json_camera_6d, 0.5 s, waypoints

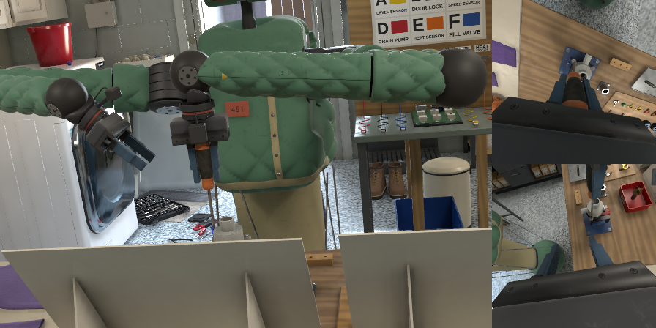R -217 -9 1415, 78 62 7, -14 28 -95, 55. L -79 23 1332, 12 96 26, 99 -10 -9, 29. Camera 584, -12 -96 -27
{"right": {"position": [-0.217, -0.009, 1.415], "rotation": [0.611, -0.730, -0.308, -0.143, 0.281, -0.949], "gripper": 0.055}, "left": {"position": [-0.079, 0.023, 1.332], "rotation": [0.058, -0.271, 0.961, 0.991, -0.097, -0.087], "gripper": 0.029}}

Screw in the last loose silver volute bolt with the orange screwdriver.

{"right": {"position": [-0.217, -0.009, 1.415], "rotation": [0.610, -0.730, -0.307, -0.142, 0.281, -0.949], "gripper": 0.055}, "left": {"position": [-0.079, 0.021, 1.331], "rotation": [0.848, -0.237, 0.474, 0.516, 0.169, -0.840], "gripper": 0.000}}
